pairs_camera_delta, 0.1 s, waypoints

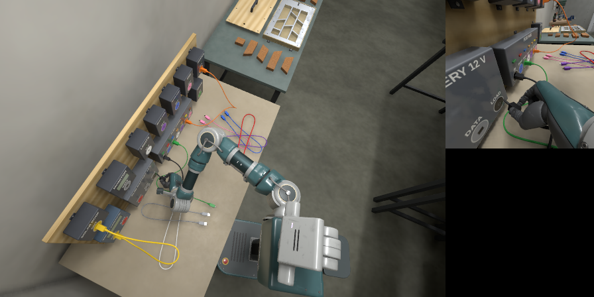R -297 162 1144, -69 10 72, 30 -87 40, 0, tips 27 40 122, 15 62 126, 7 45 63, -10 43 56, -22 41 51. Base. Camera 1211, 9 -39 -91

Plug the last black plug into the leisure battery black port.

position x=+6 y=+3 z=-1 rotation rx=+0.1 ry=-0.3 rz=-0.4 thumb thumb_x=-3 thumb_y=+34 thumb_z=-19 index index_x=+10 index_y=-41 index_z=-24 ring ring_x=+0 ring_y=+0 ring_z=+0 little little_x=+1 little_y=-1 little_z=+0 | base forward=+0 left=+0 turn_left=+0.0
